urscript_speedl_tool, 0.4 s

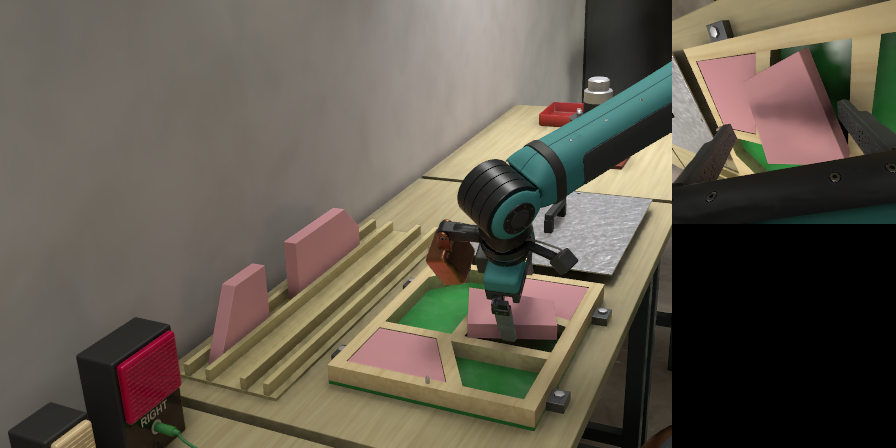R 232 574 1142, 21 87 44, -36 49 -80, 110. Base. Camera 646, -2 36 93, 100 6 0

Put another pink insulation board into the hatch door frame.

speedl(in_tool([-0.013, -0.020, 0.030, -0.71, -0.05, -0.20]), a=5)
rq_move(0)
set_base([0.000, 0.000, 0.000])
